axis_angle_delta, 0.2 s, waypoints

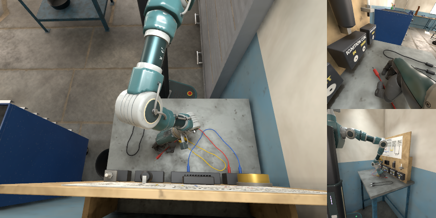R 147 -531 840, 12 -46 -88, -97 -25 0, 11, tips 18 28 107, 17 65 108, 6 44 74, -10 40 66, -22 39 60. Base. Camera 232 -627 1705, -18 32 -93, 93 36 -5

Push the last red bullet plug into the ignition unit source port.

position: -0.1 -0.1 -0.1; rotation: 0.03 0.02 -1.00 2.0; gripper: 1.1; thumb: 0.0 0.0 0.0; index: 0.0 0.0 0.0; middle: -0.1 0.0 0.0; ring: -0.1 0.0 0.0; little: 0.0 0.0 -0.1
base: 0.0 0.0 0.0
